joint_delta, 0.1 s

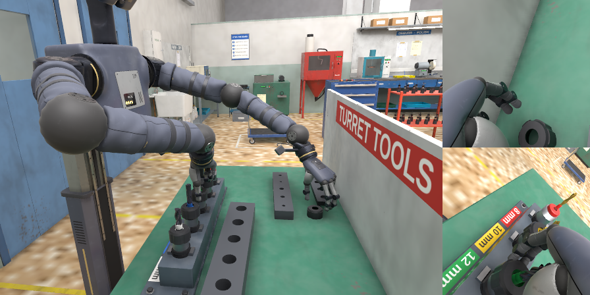R joints 78 46 -104 116 102 -47 -52, 357 -81 119, -1 0 -100, -33 94 0, 43, tips 15 17 125, 24 74 126, 6 74 125, -10 42 56, -22 41 51. L joints 73 14 -100 45 96 -32 -13, 703 65 53, 1 0 -100, -76 65 -1, 66, tips 15 -6 124, 23 -87 126, 6 -87 126, -10 -40 66, -22 -39 59. Torso joints 811. Base. Camera 646 -811 494, -27 92 -29, 96 27 -4

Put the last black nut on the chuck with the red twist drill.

R504541473572293591817486t501521496i499489498m500489497r500500500l500500500 L500498501497501499498499t500500500i500500500m500500500r500500500l501499499 B500500500
